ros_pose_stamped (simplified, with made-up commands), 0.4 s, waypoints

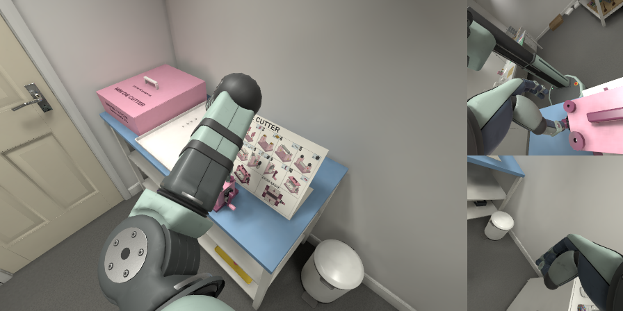R 393 -411 244, -1 0 -100, 94 35 -1, 0, tips 18 37 68, 15 38 104, 5 37 62, -9 34 56. L 334 455 175, 0 0 -100, 76 65 0, 59, tips 13 -4 104, 20 -75 105, 5 -75 105, -8 -34 55. Base. Head 54 46. Camera 101 66 756, 40 57 -72, 81 -58 0
right_pose: {position: {x: 0.3925, y: -0.4113, z: 0.2435}, orientation: {x: -0.569, y: -0.822, z: 0.003, w: 0.002}}
right_gripper: {position: 0.0000}
right_thumb: {thumb_x: 0.0180, thumb_y: 0.0365, thumb_z: 0.0677}
right_index: {index_x: 0.0148, index_y: 0.0378, index_z: 0.1038}
right_middle: {middle_x: 0.0051, middle_y: 0.0368, middle_z: 0.0624}
right_ring: {ring_x: -0.0088, ring_y: 0.0339, ring_z: 0.0556}
left_pose: {position: {x: 0.3337, y: 0.4554, z: 0.1749}, orientation: {x: -0.421, y: -0.907, z: -0.002, w: 0.001}}
left_gripper: {position: 0.0589}
left_thumb: {thumb_x: 0.0129, thumb_y: -0.0037, thumb_z: 0.1039}
left_index: {index_x: 0.0203, index_y: -0.0754, index_z: 0.1052}
left_middle: {middle_x: 0.0054, middle_y: -0.0750, middle_z: 0.1049}
left_ring: {ring_x: -0.0084, ring_y: -0.0336, ring_z: 0.0550}
base: {forward: 0.0000, left: 0.0000, turn_left: 0.000}
head: {pan: 0.948, tilt: 0.799}

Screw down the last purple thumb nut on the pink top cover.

right_pose: {position: {x: 0.3925, y: -0.4115, z: 0.2434}, orientation: {x: -0.572, y: -0.820, z: 0.002, w: 0.005}}
right_thumb: {thumb_x: 0.0186, thumb_y: 0.0367, thumb_z: 0.0672}
right_index: {index_x: 0.0142, index_y: 0.0391, index_z: 0.1041}
right_middle: {middle_x: 0.0051, middle_y: 0.0368, middle_z: 0.0622}
right_ring: {ring_x: -0.0088, ring_y: 0.0339, ring_z: 0.0555}
left_pose: {position: {x: 0.3424, y: 0.4495, z: 0.1851}, orientation: {x: -0.276, y: -0.961, z: -0.001, w: -0.001}}
left_gripper: {position: 0.0595}
left_thumb: {thumb_x: 0.0130, thumb_y: -0.0033, thumb_z: 0.1038}
left_index: {index_x: 0.0203, index_y: -0.0756, index_z: 0.1052}
left_middle: {middle_x: 0.0054, middle_y: -0.0752, middle_z: 0.1049}
left_ring: {ring_x: -0.0084, ring_y: -0.0336, ring_z: 0.0551}
base: {forward: -0.0001, left: 0.0003, turn_left: 0.000}
head: {pan: 0.947, tilt: 0.799}
